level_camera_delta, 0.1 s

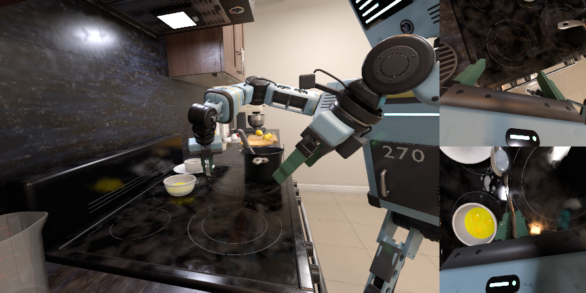R -56 219 745, -1 92 38, 100 -3 9, 13. L 141 121 387, -45 76 47, 71 -1 70, 110. Camera 304, -1 19 98, 100 5 0

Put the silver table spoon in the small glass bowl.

R490493470498482501487 L500500500
